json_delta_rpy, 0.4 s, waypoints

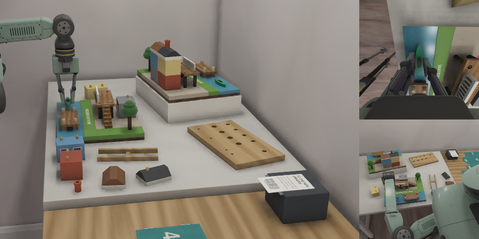R 455 371 60, 0 0 -100, 100 0 0, 18. Base. Camera 438 -1396 645, 21 91 -36, 98 -22 2

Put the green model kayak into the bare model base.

{"arm": {"position": {"x": 0.9, "y": 0.5, "z": -3.8}, "rotation": {"roll": 0.0, "pitch": 0.0, "yaw": 0.1}, "grip": 0.07}, "base": {"forward": 0.1, "left": 0.0, "turn_left": 0.0}}
